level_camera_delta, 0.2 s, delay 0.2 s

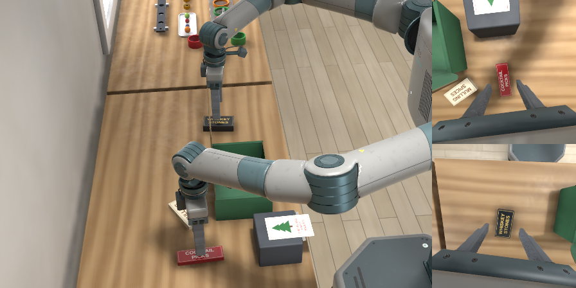R -48 1149 1611, 0 100 0, -7 0 -100, 86. L -96 1156 1054, 0 100 0, 13 0 -99, 70. Base. Camera 1227, -3 63 78, 100 5 0

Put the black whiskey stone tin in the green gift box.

R501547499501498499500 L500500500 B500500500
